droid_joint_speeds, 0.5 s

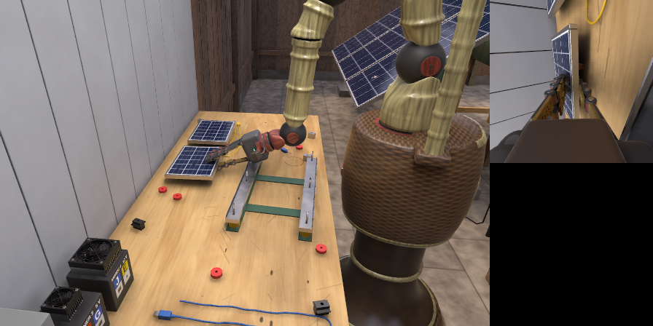R joints -23 12 73 91 10 -61 89, 598 197 39, 89 21 -41, -40 -9 -91, 25. Torso joints 192. Base. Camera 136 1117 584, 32 -82 -47, -93 -36 -1

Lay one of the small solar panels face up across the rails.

[-0.01, 0.00, 0.08, -0.03, 0.00, -0.26, 0.01, 1.00, 0.000, 0.000, 0.000, 0.000]
